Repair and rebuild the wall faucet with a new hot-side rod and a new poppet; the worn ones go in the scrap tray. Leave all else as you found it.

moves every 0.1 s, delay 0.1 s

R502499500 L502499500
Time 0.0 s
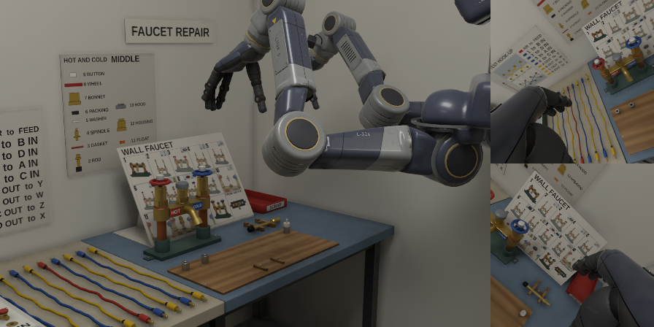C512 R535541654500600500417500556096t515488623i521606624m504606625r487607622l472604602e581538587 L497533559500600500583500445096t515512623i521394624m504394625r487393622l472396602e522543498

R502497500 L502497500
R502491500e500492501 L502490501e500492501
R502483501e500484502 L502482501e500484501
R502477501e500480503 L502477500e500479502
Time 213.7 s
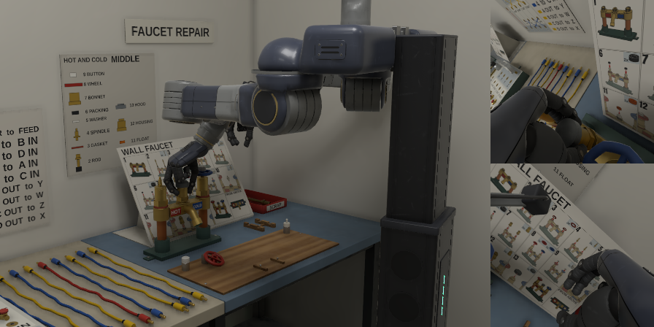C512 R495572679500600500421500561028t515525624i523568625m506568625r490540566l479539559e594523679 L456598637500600501595500531021t516471624i523435625m505435625r490458556l478459551e467532569

L499499498500518500500t500501500i500499500m500499500
L499499498500536500500t499502500i500498500m500498500e477491475
L500499498500545500500t499502500i500496500m500496500
L500500497500547500500t499503500i500495500m500495500e474493465
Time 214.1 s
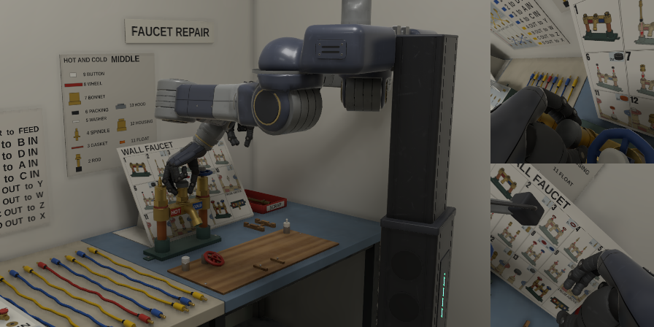C512 R495572679500600500421500561028t515525624i523568625m506568625r490540566l479539559e594523679 L456598637500600500600500496026t516475625i524433625m505433625r490458556l478459551e459529560

L501501498500547499500i500497500m500498500
L501500499500547499500m500499500e478496462
L502499499500547499500t500501500r500502502l500501502
L502499499501546500500m501499500r500502506l500501503e486499468
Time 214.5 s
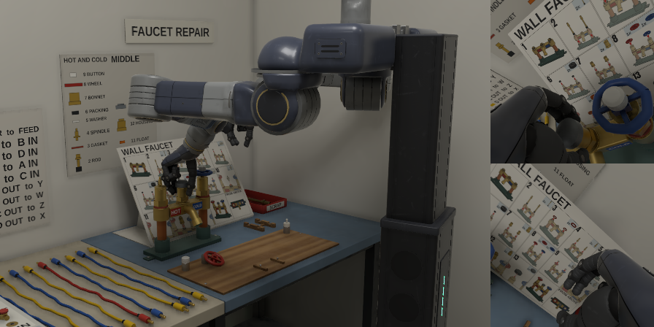C512 R495572679500600500421500561028t515525624i523568625m506568625r490540566l479539559e594523679 L456598636500600499575499433032t515477625i524429625m505430625r490458556l478459551e450527544

Re499500500 L502499499501542499500l501503504e491495476
L501499499501537499500l501501505
L500498499501534500500r500500502e495507487
L500498499501532500500r500500502l500500503
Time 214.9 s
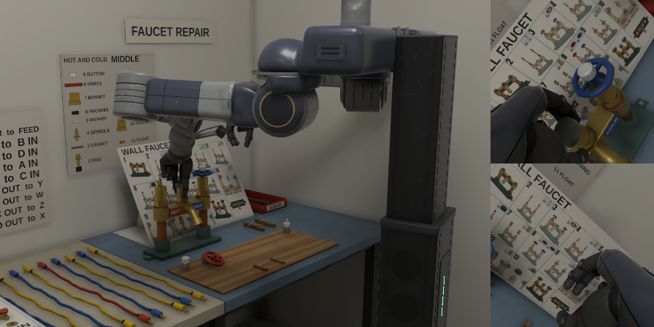C512 R495572679500600500421500561028t515525624i523568625m506568625r490540566l479539559e594523678 L456599636500600499524499403033t515477625i524429625m506429625r490460562l479461557e447527536

L500499499501532499500r500500502
L501499499501527499500r500500502l500500502
L500499499501515500500r500500502
hold
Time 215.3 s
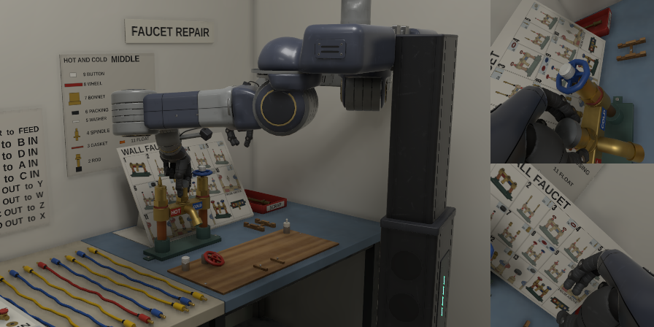C512 R495572679500600500421500561028t515525624i523568625m506568625r490540566l479539559e594523678 L456598637500600500483500401033t515477625i524429625m506429625r490460565l478461559e447536534

hold
Lt500497500i500503500m500502501
L501499498500499500500t500494500i500505500m500504501
L500499498500500500500i500505500m500505500
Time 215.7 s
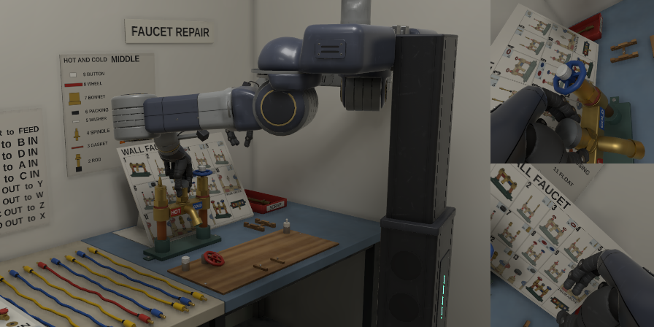C512 R495572679500600500421500561028t515525624i523568625m506568625r490540566l479539559e594523678 L456598637500600500481500402032t516477625i524430625m506430625r490460566l478461560e447536534

L500499499500502500500t499495500i500505500m500506500
L500499499500501500500t499499500i500501500m500501500
L500500498500497500500t500490497i499505498m500504498r500500499l501500499
L500500498500485501500t501481494i499508497m500508496r500500497l501500497e499485501
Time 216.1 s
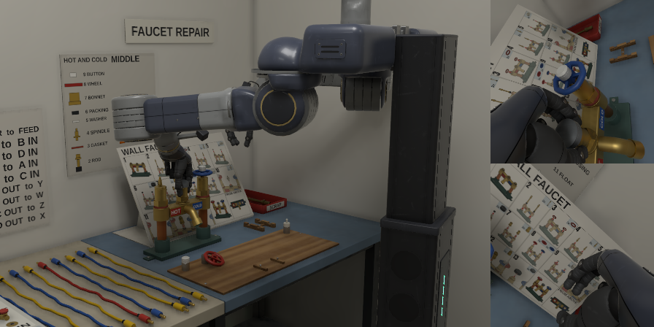C512 R495572679500600500421500561028t515525624i523568625m506568625r490540566l479539559e594523678 L456598637500600500481500402025t515473625i524434626m506433626r490460566l478461560e447536534

Re499504501 L500499498500473500500t502476492i498511497m500511496
L501499498501468500500t502478493m499511496r500500497l501500497e500490502
L501499499500466500500i498512497r500500497l501500497
L500499499500465500500
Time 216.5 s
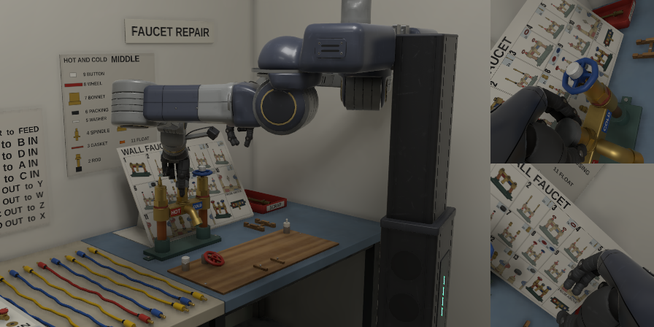C512 R495572679500600500421500561028t515525624i523568625m506568625r490540566l479539559e594524679 L456598636500600500513500401022t515471624i524434625m506434625r490460563l479461557e447530535

L499499499500464500500r500500497l500500498
L499499498500459500500
L499499498500451500500r500499497l500500498e515503536
L499499499500446501500
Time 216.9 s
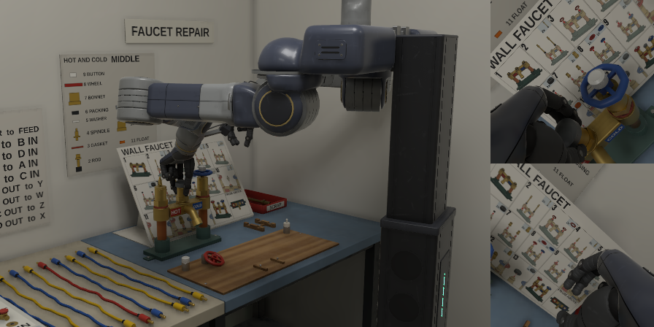C512 R495572679500600500421500561028t515525624i523568625m506568625r490540566l479539559e594524679 L456598637501600500564499423021t515471624i524435625m506434625r490460559l479461554e449529542

L499499498500444501500e527505547
L499499498500444500500t503477492m500510496r500499499l500499499
L499499498500445500500e535509544
L500499497499459500500
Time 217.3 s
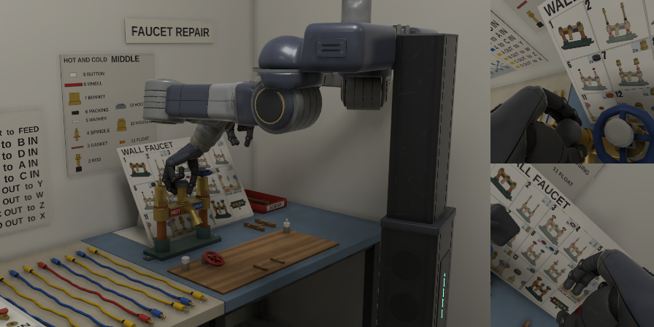C512 R495572679500600500421500561028t515525624i523568625m506568625r490540566l479539559e594523679 L456598637500600501600500494021t515472624i524435625m506435625r490459557l479460552e460531561

L500499497499481500500r500499499l500499499
hold
hold
Lt502478493i499510497m500509497r499499499
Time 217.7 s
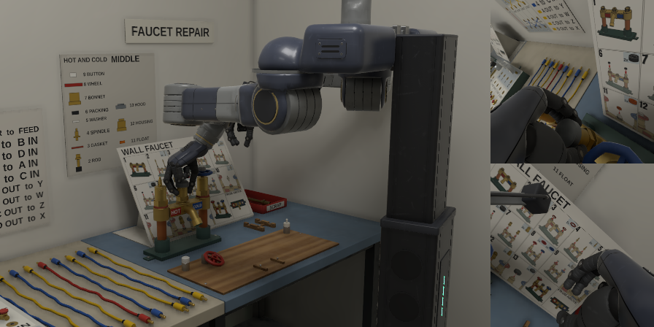C512 R495572679500600500421500561028t515525624i523568625m506568625r490540566l479539559e594523679 L456598637500600500595500531021t516472624i524435625m506435625r490458556l478459551e467533569

L500499497500500500500t500489497i499505498m500504498r500499500
L500499497500503500500t499500500i499500500m500499500r500501500
L499499498500519500500t500502500i500498500m500498500r500501500
L499499498500536500500t500502500i500497500m500497500e476492473
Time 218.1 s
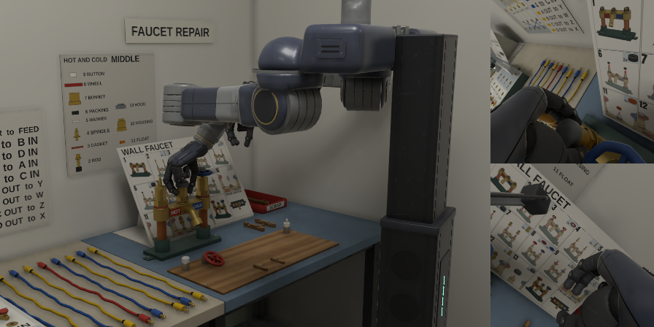C512 R495572679500600500421500561028t515525624i523568625m506568625r490540566l479539559e594523679 L456598637500600500596500526024t516473625i524434625m506434625r490458556l478459551e466533569

L500500497500545500500t500503500i500496500m500496500
L501500498500547500500t499503499i500496500m500496500r500501502l500501502e473493462
L502500498500547499500r500501506l500501503e476494462
L502499499500548499500t499501500r500501505l501502504
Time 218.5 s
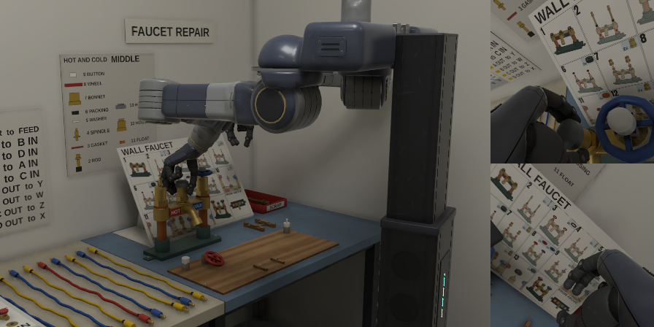C512 R495572678500600500421500561028t515525624i523568625m506568625r490540566l479539559e594523679 L455598636500600499589500455033t516478624i524430625m506429625r490459559l478460553e454529552

L502499499501548500500l501501505e482497462
L502499499501547499500r500500502
L502499498501542499500r500500502l500500503e491497476
L502499498501538499500r500500502
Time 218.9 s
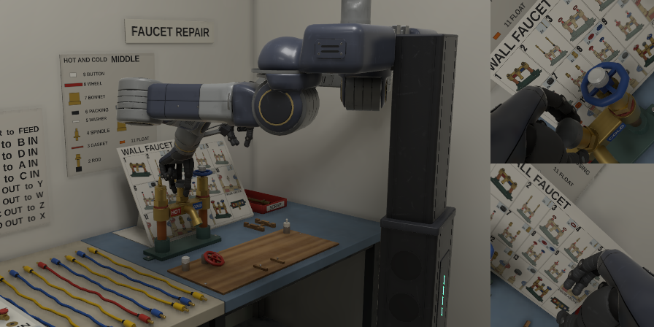C512 R495572679500600500421500561028t515525624i523568625m506568625r490540566l479539559e594524679 L456598636500600499549499413034t515478625i524429625m506429625r490460562l479461557e449529540

L501499499501535500500r500500502l500500502e496505486
L501499500501534500500r500500502
L500498499501533500500r500500502
L501498498501526499500
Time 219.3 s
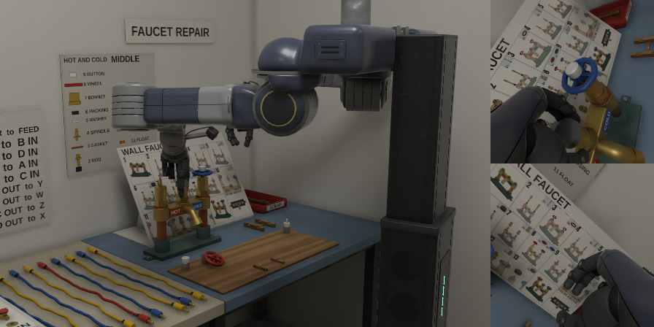C512 R495572679500600500421500561028t515525624i523568625m506568625r490540566l479539559e594524679 L456598637499600499499499400034t515478625i524429625m506429625r490460565l478461560e447531535

L501499498501513499500
hold
hold
Lt500495500i500504500m500504500
L500500499500499501500t500494500i500505500m500505500
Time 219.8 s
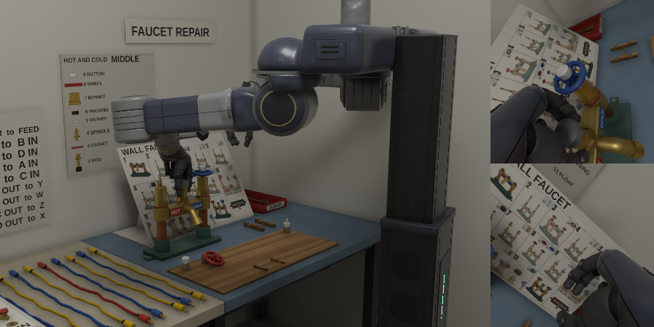C512 R495572679500600500421500561028t515525624i523568625m506568625r490540566l479539559e594524679 L456598637500600500481500402034t515478625i524429625m506429625r490460566l478461560e447537534

L500500499500500501500t500494500i500505500m500505500
L501499499500502500500t500495500i500505500m500505500
Lt500498500i500501500m500501500
L500499498500497500500t500490497i499504498m500504498r500500499l501500499
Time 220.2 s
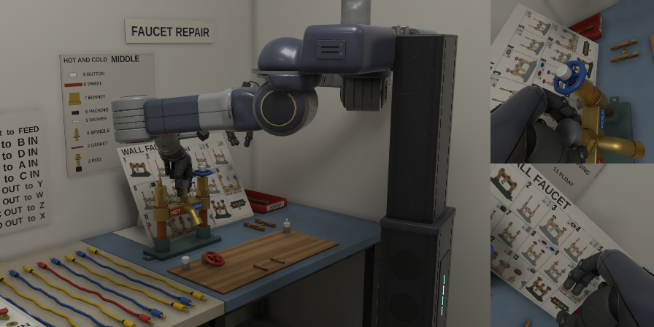C512 R495572679500600500421500561028t515525624i523568625m506568625r490540566l479539559e594524679 L456598637500600500481500402024t515473625i524434626m506434626r490460566l478461560e447537534

L500500498500485500500t501481494i499508497m500507496r500500497l501500497e499485500
L500500498500473500500t502477492i498511497m500511496e498480500
L501499498501468500500m500510496r500500497l501500497e500492503
L501499498500466500500i498511497m500511496r500500497l501500497
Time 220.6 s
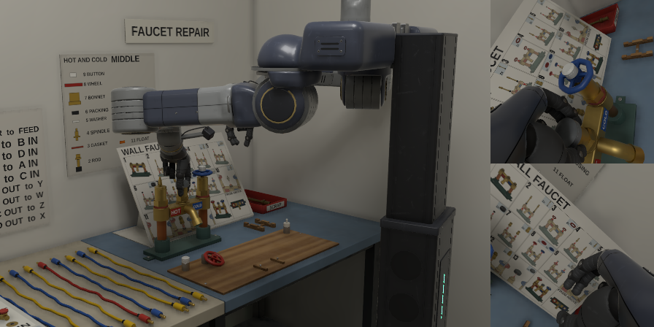C512 R495572679500600500421500561028t515525624i523568625m506568625r490540566l479539559e594523679 L456598637500600499501499400022t515471624i524434625m506434625r490460563l479461557e447532534

L500499499500464500500i498512497
L500499499500463501500r500500497l500500498
L500499499500457500500
L500499499500450500500t503478493m499511496r500499497l500500498e515502537
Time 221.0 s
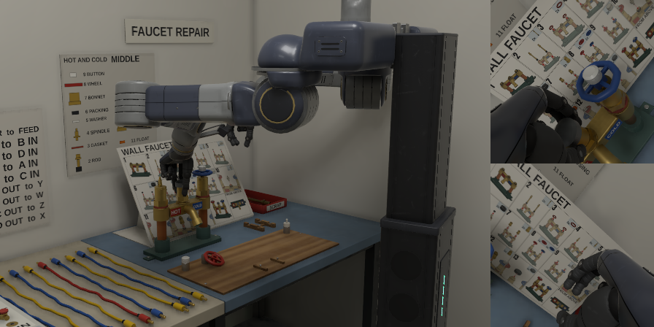C512 R495572679500600500421500561028t515525624i523568625m506568625r490540566l479539559e594523679 L456598637500600500551500414021t515471624i524435625m507434625r490460560l479461554e448530539

L500499499500446500500
L499499499500444500500e527505547
L499499499500444500500t504478492r499499499l500499499
L499499498500445500500
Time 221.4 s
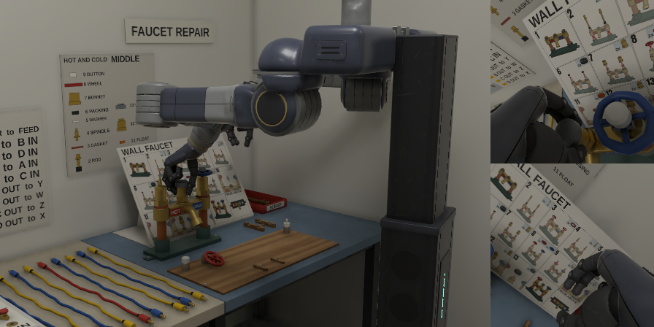C512 R495572679500600500421500561028t515525624i523568625m506568625r490540566l479539559e594524679 L456598637501600500597500475021t515472624i524435625m506435625r491459557l479461552e456532556

L500499497499461500500
L500499497499483500500t504476492m500509496r500499499l500499499
hold
hold
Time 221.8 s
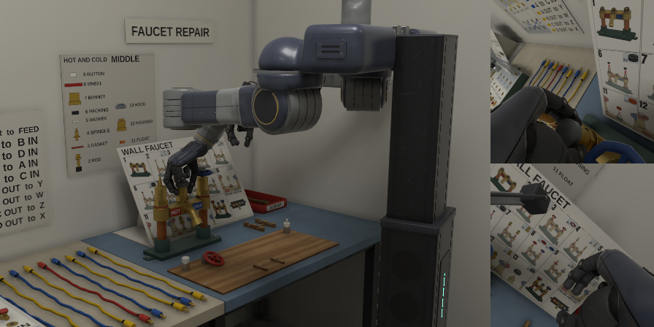C512 R495572679500600500421500561028t515525624i523568625m506568625r490540566l479539559e594523679 L456598637500600500595500531021t515472624i524435625m506435625r490458557l478459552e466535569

L500499498500500500500t503479493i499509497m500508497r500499500l500499500
L500499498500502500500t501490498i499504499m500504499
L500499498500518500500t499500500i500499500m500499500r500501500l500501500e488493488
L499499498500536500500t499502500i500498500m500498500r500501500l500501500
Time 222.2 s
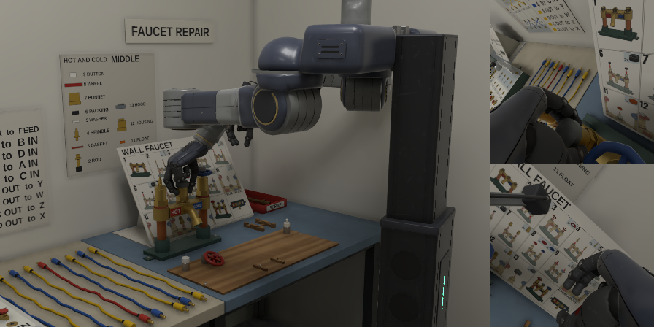C512 R495572679500600500421500561028t515525624i523568625m506568625r490540566l479539559e594523679 L456598637500600500596500527023t516472625i524435626m506435625r490457556l478458551e464534567

L500499498500545500500t499502500i500497500m500497500e472491466
L500500498500547500500t500503500i500496500m500496500
L501500499500547499500t500504500i500496500m500496500r500500503l501501502e476496461
L501499499500546499500r500501504l501501505e480497463
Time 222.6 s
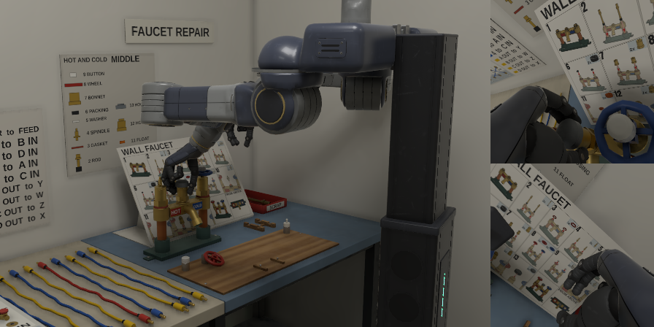C512 R495572678500600500421500561028t515525624i523568625m506568625r490540566l479539559e594523679 L456598636499600500595500470029t516476625i524432626m506432625r490458556l478459551e456532555

L502499499501546499500t499501500r500501507l501501505e483497463
L502499499501546499500
L501499499501542500500r500500504l500500502e491497475
L501499499501537500500l500500502
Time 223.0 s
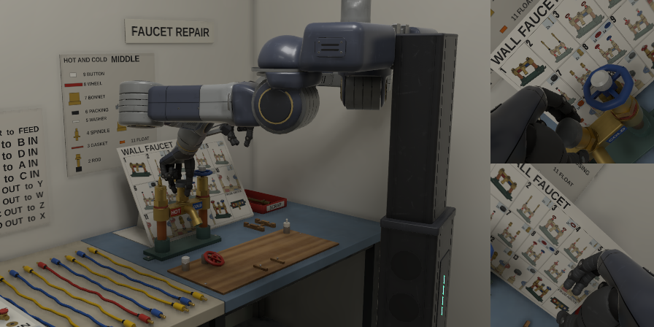C512 R495572679500600500421500561028t515525624i523568625m506568625r490540566l479539559e594523679 L456598636500600499548499412034t515478625i524429626m506429625r490460563l479461557e448530538

L500498500501535499500r500500502e497507489
L500499500501534499500l500500502
L500499499501533499500
L500499499501525500500
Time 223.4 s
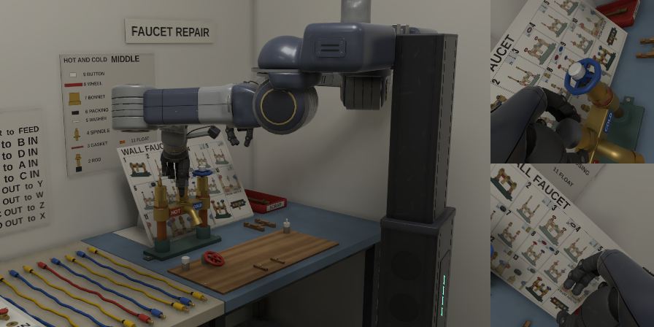C512 R495572679500600500421500561028t515525624i523568625m506568625r490540566l479539559e594523679 L456598637500600499504499400034t515478625i524429626m506429625r490460565l478461559e447533534

L500499499501513500500
hold
hold
hold
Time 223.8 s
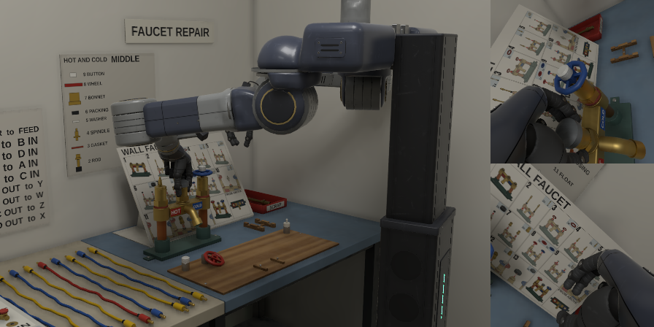C512 R495572679500600500421500561028t515525624i523568625m506568625r490540566l479539559e594523679 L456598637500600500481500402034t515478625i524429626m506429625r490460566l478461559e447538534

L501499498500499500500t500493500i500506500m500505500
hold
Lt500494500i500506500m500505500
L500500498500501500500t500499500i500501500m500501500
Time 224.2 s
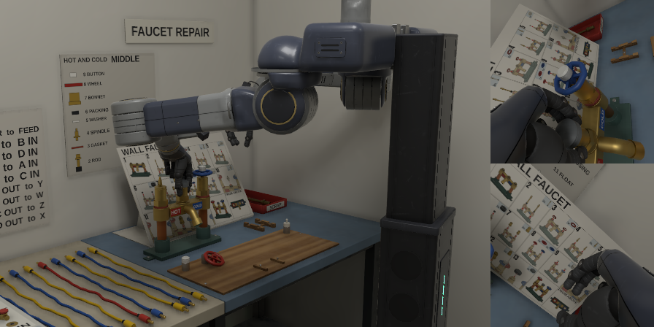C512 R495572679500600500421500561028t515525624i523568625m506568625r490540566l479539559e594523679 L456598637500600500482500402025t515473625i524434626m506433625r490460566l478461559e447538534

Lt501491497i499505498m500504498r500500499l501500499
L500500498500498500500t502482494i498509497m500508497r500500497l501500497
L500500499500485500500t502476492i498512496m500511496
L500499499500473501500t502478493r500500497l501500497
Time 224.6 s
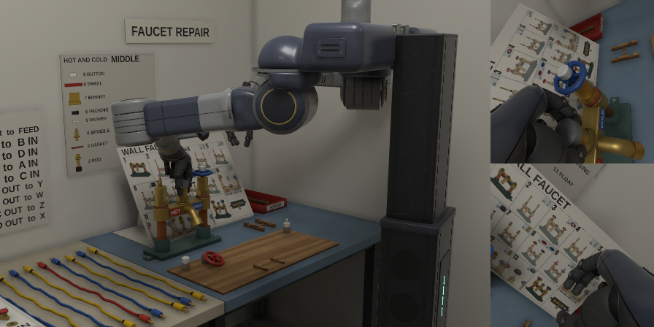C512 R495572679500600500421500561028t515525624i523568625m506568625r490540566l479539559e594523679 L456598637501600500490500400022t515471624i524435625m506434625r490460563l479460557e447537534

L500499498500468501500t502478493r500500497
L500499498500466500500m499510496l500500498
L500499499500465499500r500500497l500500498
L500499499500464500500e506493519
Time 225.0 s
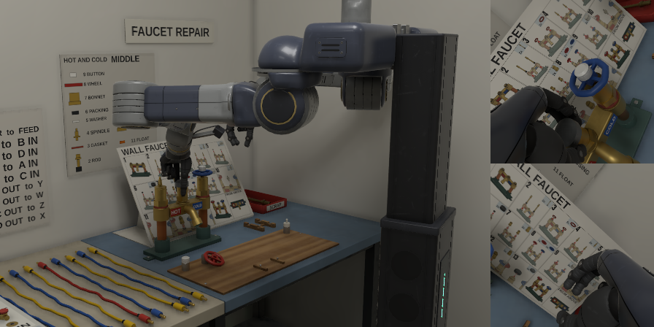C512 R495572679500600500421500561028t515525624i523568625m506568625r490540566l479539559e594523679 L456598637500600500532499405021t515471624i524435625m506434625r490460561l479460555e447530535

L500499499500459500500r500499497l500499498
L500499499500451500500e515500536
L499499499500446500500
L499499498500445501500r499499499l500499499e526505546
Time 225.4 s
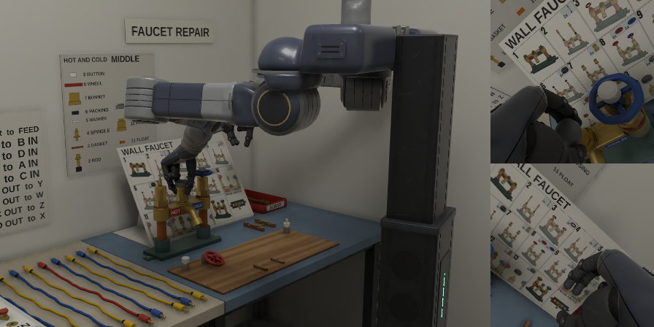C512 R495572679500600500421500561028t515525624i523568625m506568625r490540566l479539559e594523679 L456598637501600500589499454021t515471624i524435625m506435625r491459557l479459552e453529551

L499499498500444501500
L499499498500444500500e535510543
L500499497500459500500r500499499l500499499
L500499497499481500500
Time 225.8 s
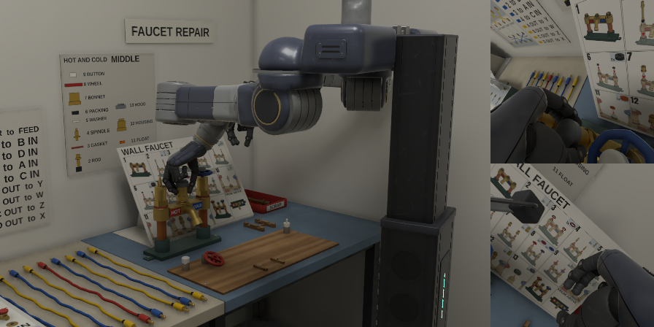C512 R495572679500600500421500561028t515525624i523568625m506568625r490540566l479539559e594523679 L456598637500600501598500522021t515471624i524435625m506435625r490458557l478459552e463532565

hold
L500499497500500500500
hold
Li498510497m500509497
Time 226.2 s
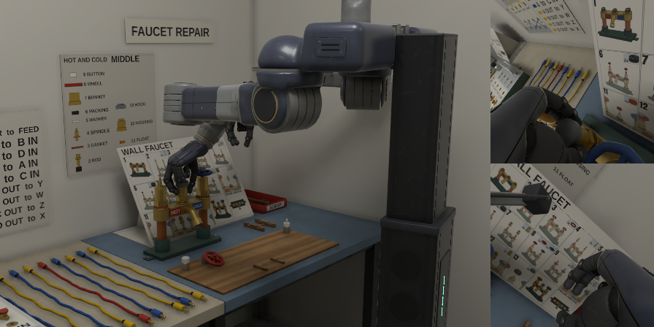C512 R495572679500600500421500561028t515525624i523568625m506568625r490540566l479539559e594523679 L456598637500600500595500531021t515471624i524435625m506435625r490458556l478458551e467533569

Lt501489498i499505499m500504499
L500499497500499500500t500501500i500499500m499500500
L499499497500511499500t500502500i500499500m500499500
L500500498500530499500t500502500i500497500m500497500e480493480
L500500498500543500500t500503500i500496500m500496500
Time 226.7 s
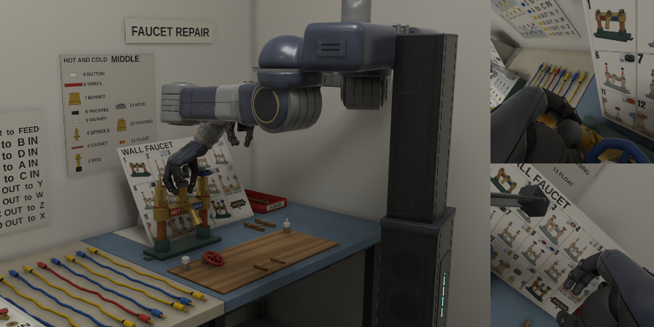C512 R495572679500600500421500561028t515525624i523568625m506568625r490540566l479539559e594523679 L456598637500600500599500512026t515475625i524433625m506433625r490458556l478458551e463532565

L501500498500547500500i500497500e473491465
L501499498500547499500t499502499
L502499499500547499500r500501502l500501501e478495462
L502500499500547499500t500501500i500499500m501499500r500503503l501502504
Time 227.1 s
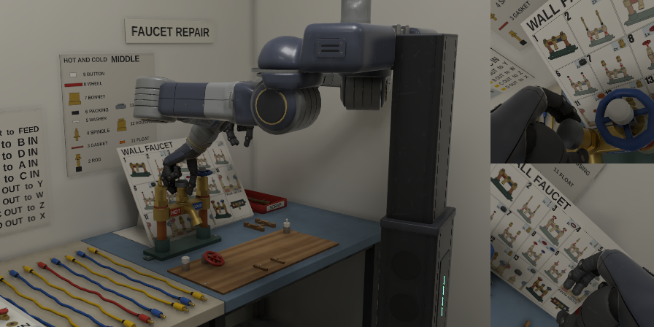C512 R495572678500600500421500561028t515525624i523568625m506568625r490540566l479539559e594523679 L456598637500600499584500446032t515477624i524431625m505430625r490458557l478458551e452528549

L502500499501547499500r500501506l500501503e484499464
L502499499501544499500i500499500r500501504l501502505e489498472
L501498498501539500500r500500503l500500503e493497480
L501498499501536499500r500500502l500500503
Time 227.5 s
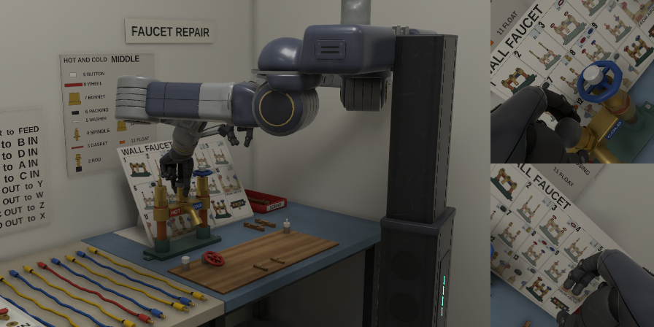C512 R495572679500600500421500561028t515525624i523568625m506568625r490540566l479539559e594524679 L456598636500600499541499409033t515478625i524430625m506429625r490460562l479460556e448528539

L500499499501534499500r500500502l500500502
L500499500501533499500r500500502
L500499499501530500500r500500502
L501499499501518500500r500500502l500500501
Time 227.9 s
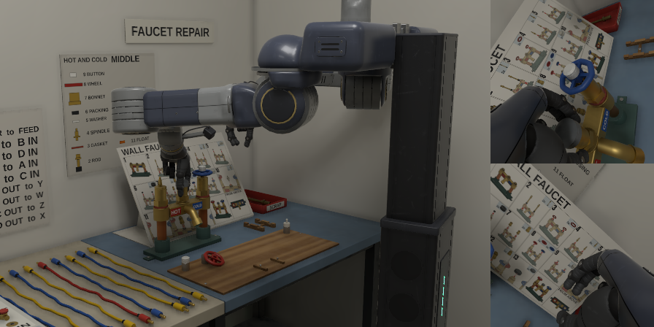C512 R495572679500600500421500561028t515525624i523568625m506568625r490540566l479539559e594523679 L456598637500600499492499400034t515478625i524429625m506429625r490460564l478460558e447533534

L501499499501506500500
Ll501501501
hold
L500499498t500494500i500505500m500505500
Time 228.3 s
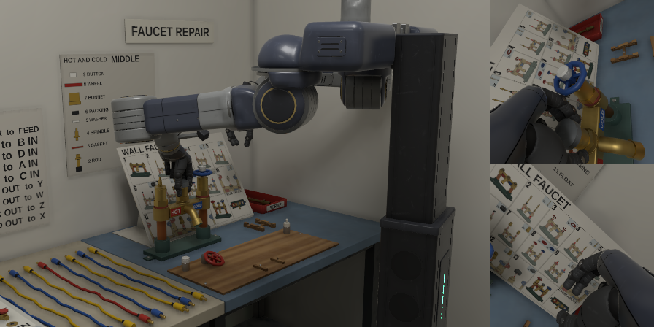C512 R495572679500600500421500561028t515525624i523568625m506568625r490540566l479539559e594523679 L456598637500600500482500402034t515478625i524429625m506429625r490460566l479461560e447537534

hold
Lt500494500i500505500m500505500
Lt500495500m499500500
L500499498500501500500t500496499m500502500
